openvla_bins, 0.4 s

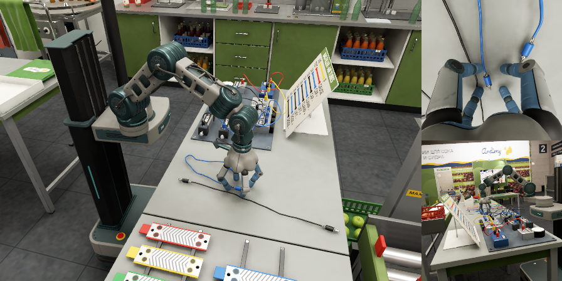R 98 152 1012, 1 81 59, 98 -11 15, 56, tips 0 -38 157, 37 0 157, 0 37 157, -40 0 157. Base. Camera 1584, -1 -81 -59

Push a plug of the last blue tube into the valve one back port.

126 110 115 128 128 128 60 128 139 125 116 128 124 128 116 124 142 128 124 128 128 128
